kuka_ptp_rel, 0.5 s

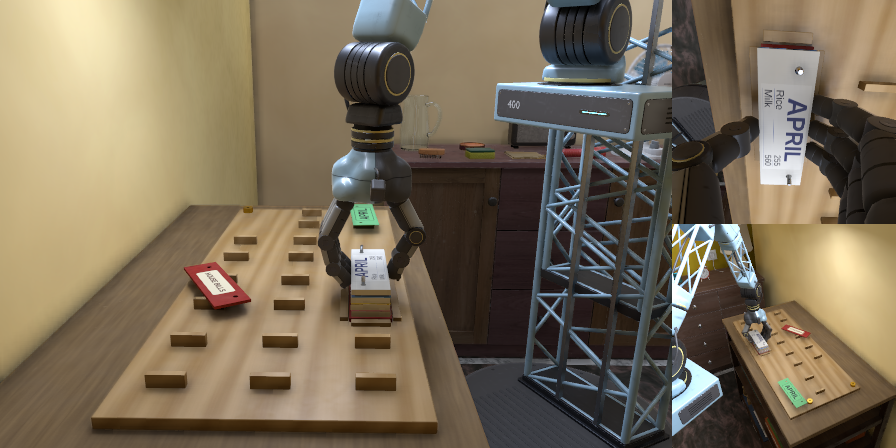R joints -17 43 0 112 -3 24 46, 636 177 66, 0 -2 -100, 90 -44 1, 49, tips 0 -37 176, 30 35 178, 0 35 178, -30 35 178. Torso joints 573. Base. Camera 1015 879 367, -40 -87 -28, -91 42 0

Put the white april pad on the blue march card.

GRIP(53.3)
SET_thumb({thumb_x 0.0, thumb_y -8.0, thumb_z 1.3})
SET_index({index_x 0.0, index_y 6.5, index_z 0.8})
SET_middle({middle_x 0.0, middle_y 5.0, middle_z 1.0})
SET_ring({ring_x 0.0, ring_y 5.1, ring_z 1.1})
